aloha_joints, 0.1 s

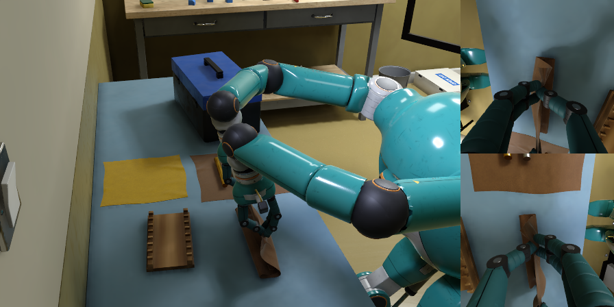R joints 124 49 -73 82 111 -103 -117, 514 -79 105, -24 0 -97, -97 0 24, 0, tips 0 -8 145, 12 2 147, -12 3 146. L joints 130 53 -83 85 -63 97 61, 511 91 106, -24 0 -97, 97 0 -24, 0, tips 0 7 145, 12 -2 147, -12 -2 146. Torso joints 338. Base. Camera 736 892 788, -16 -85 -51, -98 19 0
[2.261, 0.919, -1.454, 1.476, -1.101, 1.694, 1.062, 0.00, 0.000, 0.007, 0.145, 0.012, -0.002, 0.147, -0.012, -0.002, 0.146, 2.159, 0.853, -1.282, 1.429, 1.942, -1.795, -2.039, 0.00, 0.000, -0.008, 0.145, 0.012, 0.002, 0.147, -0.012, 0.003, 0.146, 0.338, 0.000, 0.000, 0.000]

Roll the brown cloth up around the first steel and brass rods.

[2.249, 0.876, -1.459, 1.372, -1.100, 1.724, 1.003, 0.00, 0.000, -0.014, 0.133, 0.012, 0.015, 0.137, -0.012, 0.013, 0.139, 2.154, 0.819, -1.286, 1.339, 1.931, -1.815, -2.094, 0.00, 0.000, 0.013, 0.134, 0.012, -0.016, 0.137, -0.012, -0.011, 0.138, 0.338, 0.000, 0.000, 0.000]
